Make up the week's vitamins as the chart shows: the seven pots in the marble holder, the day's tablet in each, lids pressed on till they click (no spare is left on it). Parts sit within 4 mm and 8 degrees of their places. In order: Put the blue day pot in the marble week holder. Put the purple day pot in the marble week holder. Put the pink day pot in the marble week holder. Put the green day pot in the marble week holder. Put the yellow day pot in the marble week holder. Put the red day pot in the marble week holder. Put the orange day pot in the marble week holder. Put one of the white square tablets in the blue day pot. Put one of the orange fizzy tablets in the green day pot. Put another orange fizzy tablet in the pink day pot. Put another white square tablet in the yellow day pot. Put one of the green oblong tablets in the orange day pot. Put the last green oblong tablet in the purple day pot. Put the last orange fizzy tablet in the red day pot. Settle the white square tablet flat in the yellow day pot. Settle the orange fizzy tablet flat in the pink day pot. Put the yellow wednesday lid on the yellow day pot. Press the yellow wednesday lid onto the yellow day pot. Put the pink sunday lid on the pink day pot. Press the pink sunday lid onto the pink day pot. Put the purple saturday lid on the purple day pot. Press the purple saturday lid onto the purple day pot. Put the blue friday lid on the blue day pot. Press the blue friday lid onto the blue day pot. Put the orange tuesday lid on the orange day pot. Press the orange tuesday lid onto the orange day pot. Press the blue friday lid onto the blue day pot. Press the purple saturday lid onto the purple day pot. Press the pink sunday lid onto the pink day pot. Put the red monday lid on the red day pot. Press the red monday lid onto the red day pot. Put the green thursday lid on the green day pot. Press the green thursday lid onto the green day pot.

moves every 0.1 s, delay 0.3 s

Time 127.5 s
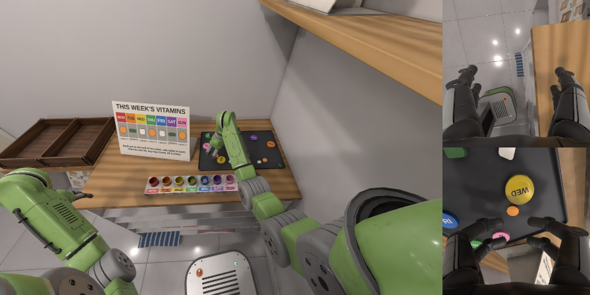C549 R490664379475596511454499411034t518475631i518525631m482525631r482475631e529626302 L360649291472596503510500599126t518574647i518426647m482426647r482574647e432622245

hold
hold
R501507500
R500514500
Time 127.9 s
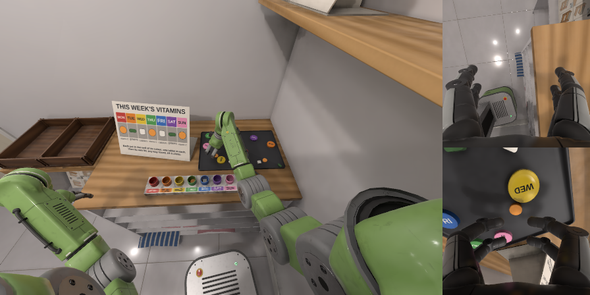C549 R489666381476596513453500412034t518475631i518525631m482525631r482475631e528625303 L360649291472596503510500599126t518574647i518426647m482426647r482574647e431622245

R499517499
R499516500
R500512500
R500506499
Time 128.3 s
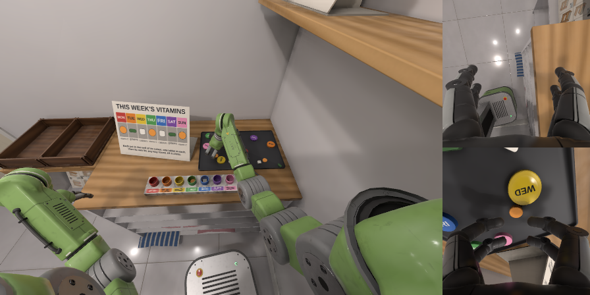C549 R489669381476596513453500412034t518475631i518525631m482525631r482475631e529626302 L360649291472596503510500599126t518574647i518426647m482426647r482574647e431622245

hold
R501500499
hold
hold
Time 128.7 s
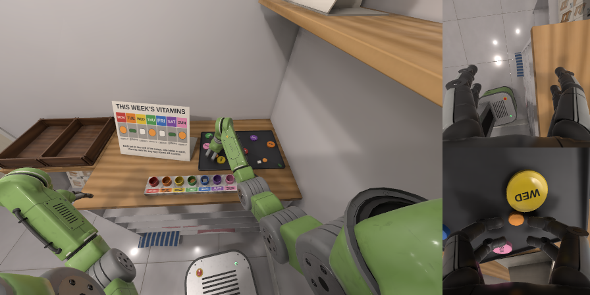C549 R489674382476596513453500412034t518475631i518525631m482525631r482475631e529627302 L360649291472596503510500599126t518574647i518426647m482426647r482574647e431622245

hold
Rt500507500i500494500m500494500r500506500
Ri500490500m500490500r500510500
Ri500495500m500495500r500505500
Ri500495500m500495500r500505500
Rt500497500i500499500m500499500r500501500
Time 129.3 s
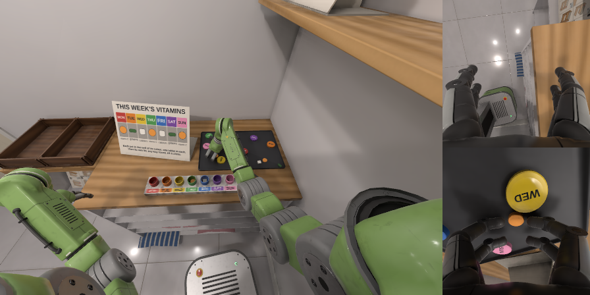C549 R489674382476596513453500412028t518478631i518522631m482522631r482478631e529628302 L360649291472596503510500599126t518574647i518426647m482426647r482574647e431622245

Rt500499499i500495498m500496498r500504498
Rt500500498i500495497m500496497r500504497
Rt500503499i500495498m500495498r500505498
R501497499
R501493499
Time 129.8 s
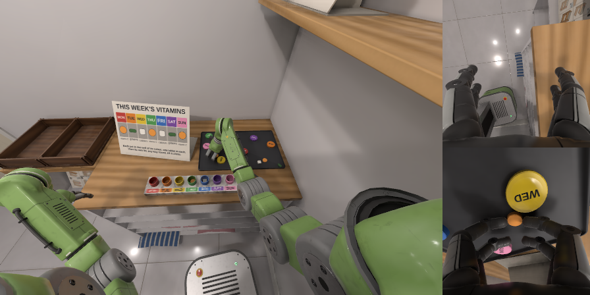C549 R489674382476596513453500412022t518480631i518517631m482517631r482483631e529628302 L360649291472596503510500599126t518574647i518426647m482426647r482574647e431622245

R501488499t500503499i500495499m500498500r500502500
R501482499t500504499
R501476499
R501470498
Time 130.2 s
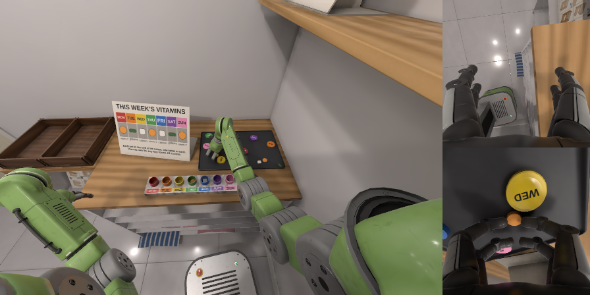C549 R489673382476596513453500412019t518480630i518515630m482512629r482488628e529627302 L360649291472596503510500599126t518574647i518426647m482426647r482574647e431622245

R504470491500498500500r500500501
R509476478500497500500t500503499m500500501
R515485465500496500500
R520493455500496500500t500503498
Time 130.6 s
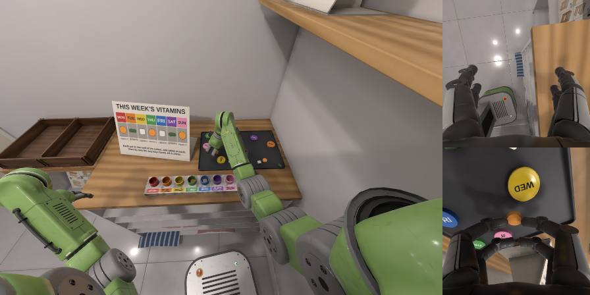C549 R489664381476596513453500412018t518481631i518515631m482510628r482490628e528625303 L360649291472596503510500599126t518574647i518426647m482426647r482574647e431622245

R522498449499496500500
R522501447499496500500i500496498m500501500r500499500
R522502448499496500500t500502499i500497498
R521502451498496499500m500502500r500498500
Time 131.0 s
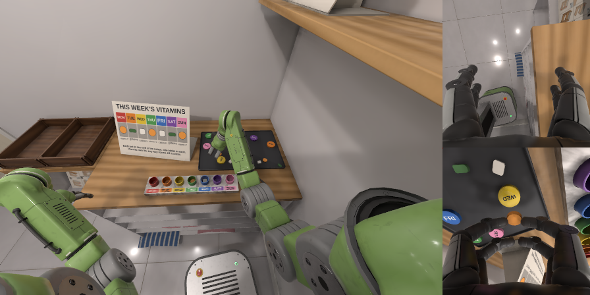C549 R494656368475596513457501410018t518480631i518515631m482510629r482490629e532629294 L360649291472596503510500599126t518574647i518426647m482426647r482574647e432622245

R518507459498496499500i500497499
R512516472
R507518484499498500500i500496498m500499500r500501500
R503512493t500503499i500495498
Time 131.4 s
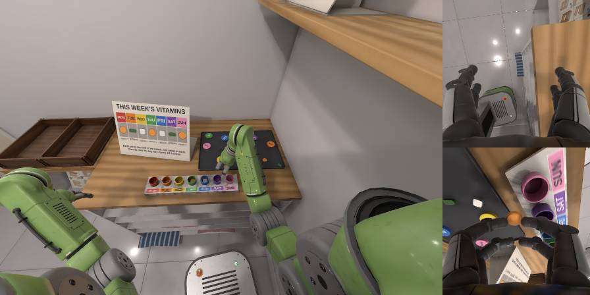C549 R503657347474596512462501408018t518480631i518515631m482511629r482489629e538634276 L360649291472596503510500599126t518574647i518426647m482426647r482574647e431622246

R501506497
R501503499
R501501499t500503498e500498500
Re500497500
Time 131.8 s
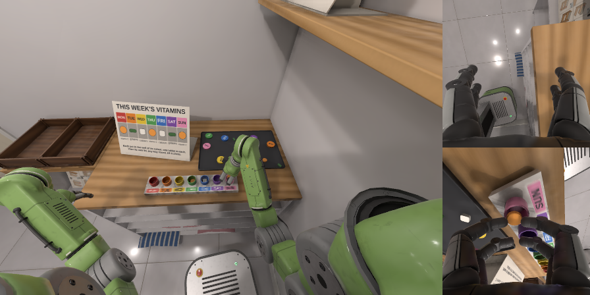C549 R506662340474596510464500407018t518480631i518515631m482512629r482488629e541638268 L360649291472596503510500599126t518574647i518426647m482426647r482574647e431622246

Ri500496498
hold
hold
R500500498t500502499
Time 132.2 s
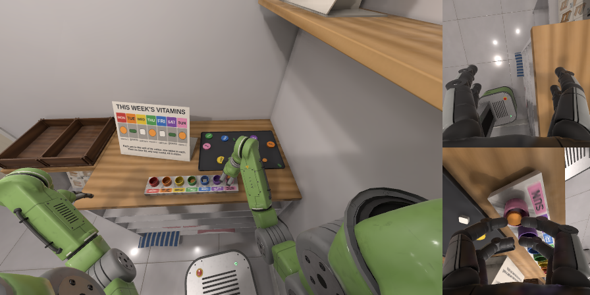C549 R506664340474596510464500407018t518480631i518515631m482511629r482489629e541638267 L360649291472596503510500599126t518574647i518426647m482426647r482574647e431622246

R500500497
Ri500497498r500499500
R501499498m500501500
hold
Ri500496498
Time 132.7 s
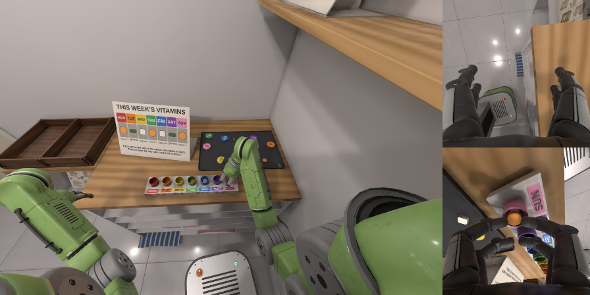C549 R506664339474596510465500406018t518480631i518515631m482511629r482489629e541638267 L360649291472596503510500599126t518574647i518426647m482426647r482574647e431622246

Rt500503499m500499500r500501500
hold
Rt500502499
Rt500501500i500499500m500501500r500499500
Rt500499500i500501500
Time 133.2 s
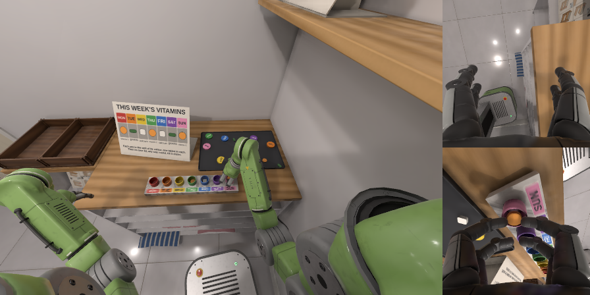C549 R506664339474596510465500407019t518480631i518515631m482512629r482488629e541638266 L360649291472596503510500599126t518574647i518426647m482426647r482574647e431622246

Rt500498500i500502500m500503500r500498500
Rt500497500i500503500m500503500r500497500
Rt500495500i500508500m500510501r500491501
Rt500495500i500508500m500511501r500489501
hold
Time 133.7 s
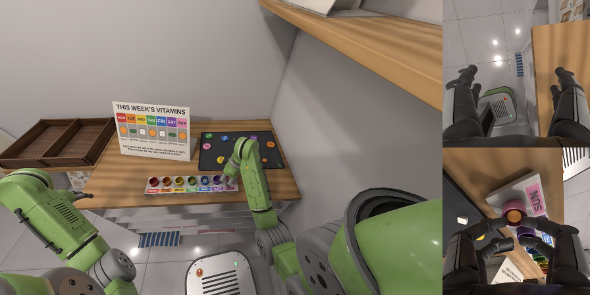C549 R506664339474596510465500407020t518479631i518515631m482512629r482488629e541638266 L360649291472596503510500599126t518574647i518426647m482426647r482574647e431622246

hold
Rt500500499
Rt500500499r500499500
Rt500501499
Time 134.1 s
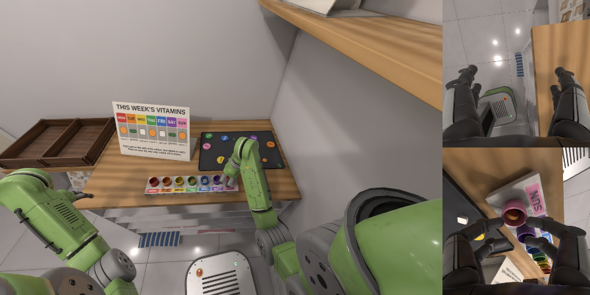C549 R506664339474596510465500407033t518474631i518523631m482522630r482478630e542638266 L360649291472596503510500599126t518574647i518426647m482426647r482574647e431622246

Rt500501500
hold
R500498499
R497493500
R494489502
R493486503
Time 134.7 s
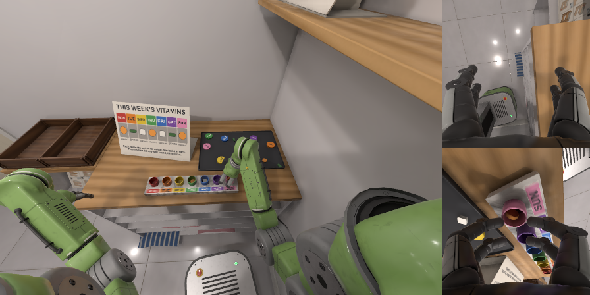C549 R506664339474596510465500407033t518475630i518524631m482524630r482476630e541638266 L360649291472596503510500599126t518574647i518426647m482426647r482574647e431622246

R493485502
R495489501
R498495500
hold
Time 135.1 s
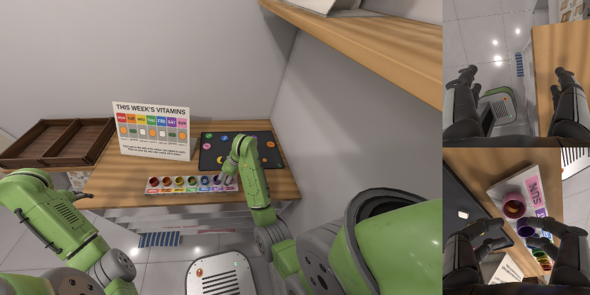C549 R504660340474596510465500406033t518475630i518524631m482524630r482476630e540636269 L360649291472596503510500599126t518574647i518426647m482426647r482574647e431622246

hold
R504500511500504500500t500503500i500498499m500498500r500502500
R507500524500509500500i500496498m500497499r500503499
R510500537500514500500i500498499m500498500r500502500
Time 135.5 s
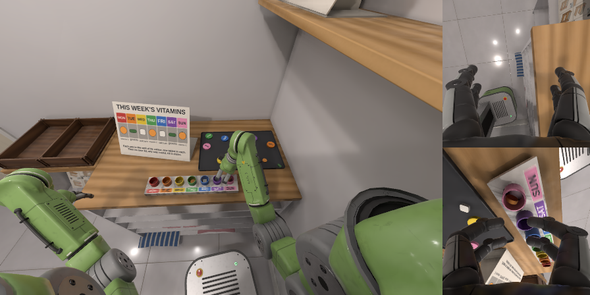C549 R502657340474596510465500407033t518475630i518524631m482524630r482476630e540635270 L360649291472596503510500599126t518574647i518426647m482426647r482574647e431622246

R513502545500518500500i500498499m500498499r500502499
R514509547500520500500t500503499i500495499m500495499r500505499e498495527 Le500501500
R514517544501520500500t500499500i500499500m500499500r500501500
R511520535502517500500t500500501i500501501m500501501r500499501
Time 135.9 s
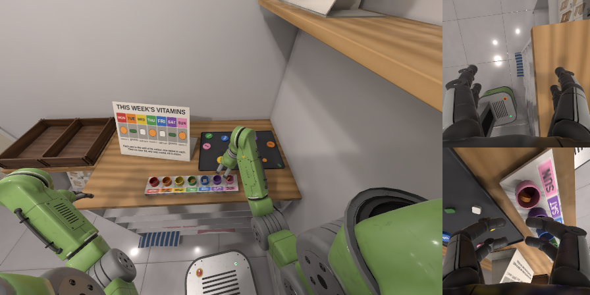C549 R504658350475596512454500411028t518478630i518522630m482522630r482478630e539635277 L360649291472596503510500599126t518574647i518426647m482426647r482574647e431622246

R509518525502513500500t500499501
R505511514501508500500i500502501
hold
R501500500
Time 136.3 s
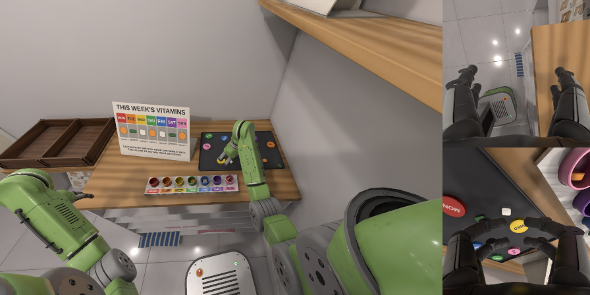C549 R510664368480596518432499427026t518478630i518520630m482520630r482480630e538634287 L360650291472596503510500599126t518574647i518426647m482426647r482574647e431623245

hold
hold
R500507501
R499514503501501500500
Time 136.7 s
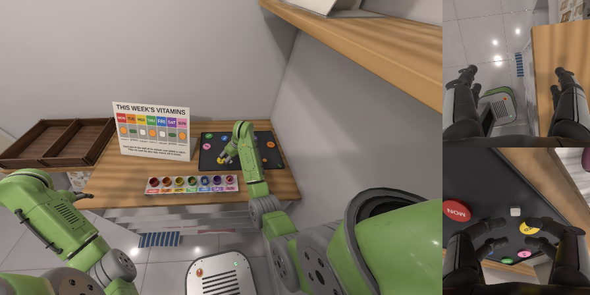C549 R511667372481596519427499432027t518478631i518521630m482521631r482479630e538634289 L360650291472596503510500599126t518574647i518426647m482426647r482574647e431623245

R499517503
R499516502
R499512500
R500506500
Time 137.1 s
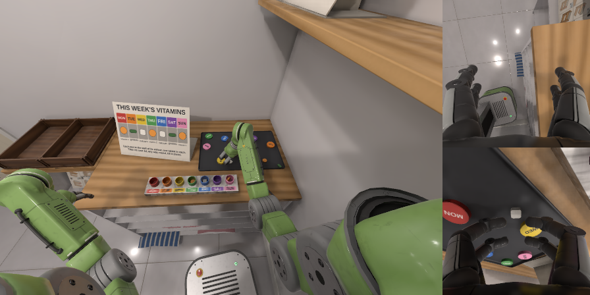C549 R511670373481596520427500432027t518478631i518522630m482521631r482479630e538635289 L360650291472596503510500599126t518574647i518426647m482426647r482574647e431623246

R501502499
R501500499
hold
Rm500501500
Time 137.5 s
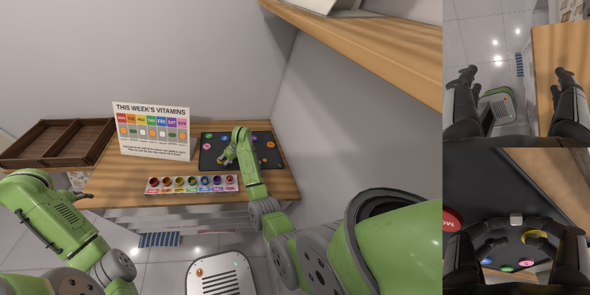C549 R510676373481596521427500432027t518478631i518522630m482521631r482479630e538637288 L360650291472596503510500599126t518574647i518426647m482426647r482574647e431623245

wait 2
Rt500505500i500495500m500495500r500505500
Rm500491500
Rt500505500i500495500m500495500r500505500
Rt500503500i500495500m500495500r500505500
Ri500495500m500496500r500505500
Rt500499499i500499499m500498499r500501499
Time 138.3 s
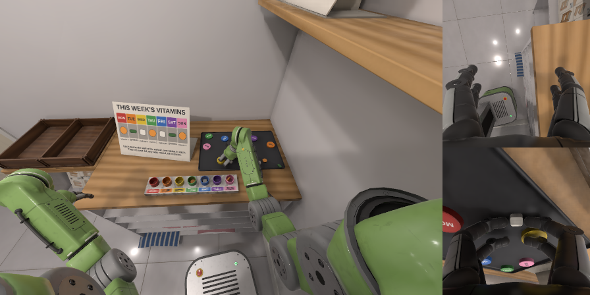C549 R510676373481596521427500432021t518482631i518518630m482518630r482482631e538637288 L360650291472596503510500599126t518574647i518426647m482426647r482574647e431623246

Rt500501498i500496497m500497498r500503498
Rt500503497i500493496m500495496r500505496
R501497499i500495497m500496497r500504497
R501493499t500503499i500496499m500498500r500502500
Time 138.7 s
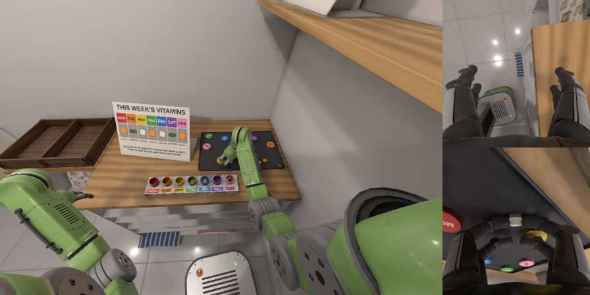C549 R510676373481596521427500432016t518483631i518516631m482513630r482487630e538637288 L360650291472596503510500599126t518574647i518426647m482426647r482574647e431623246

R500488499t500502500i500497500r500499502
R500483499m500501502
R500477499
R500472499499498500500
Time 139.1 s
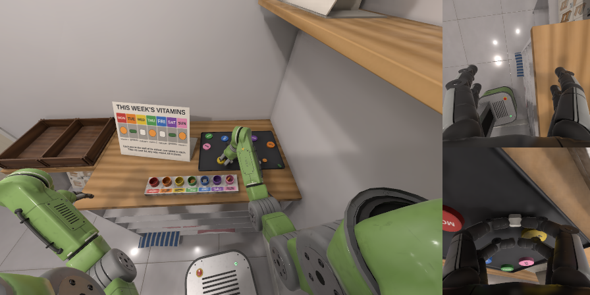C549 R510675373481596521427500432015t518483630i518514629m482509627r482490627e538636288 L360650291472596503510500599126t518574647i518426647m482426647r482574647e431623245

R494471497499495500500
R484473494500490500500t500503499i500496498m500499500r500501500
R471481488500486500500
R461490484500484500500
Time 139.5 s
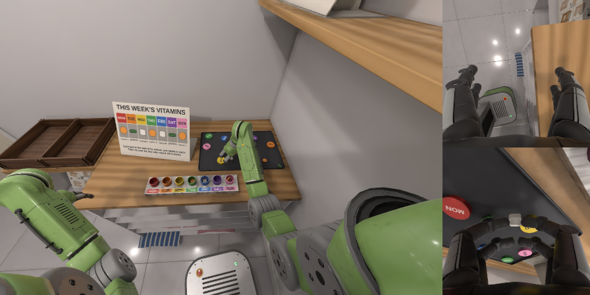C549 R510666373481596520427500431016t518483630i518515631m482510629r482489629e537634290 L360650291472596503510500599126t518574647i518426647m482426647r482574647e431623246

R454497480500484500500t500502499
R452499478500485500500m500501500r500499500
R452500476500484500500
R453500475500484501500
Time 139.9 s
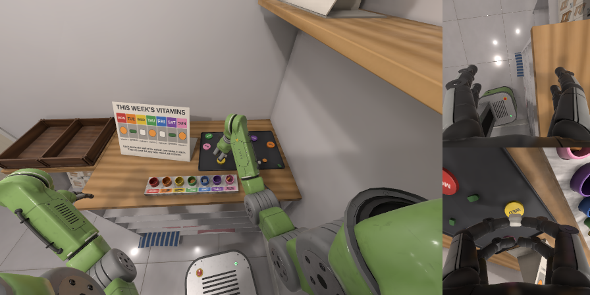C549 R501658370478596517438500421015t518484630i518515631m482509629r482490629e533630291 L360650291472596503510500599126t518574647i518426647m482426647r482574647e431623245

R454499473500484501500
R455499471500484501500t500503499m500499500r500501500
R456499470499484501500t500502499
R456499469499484500500
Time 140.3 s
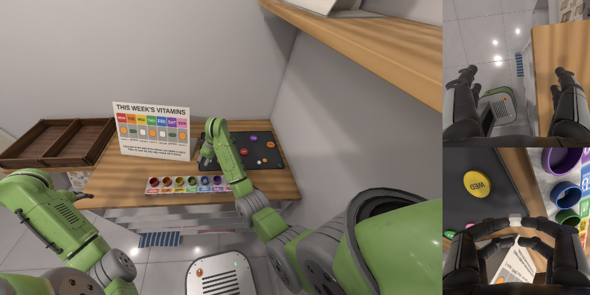C549 R478658359475596511461501408015t518483630i518515630m482510629r482489629e526629289 L360650291472596503510500599126t518574647i518426647m482426647r482574647e432623246

R458500469500485500500t500503499
R462501469500485501500
R469506473500487501500i500495498
R480513481500490501500i500496498
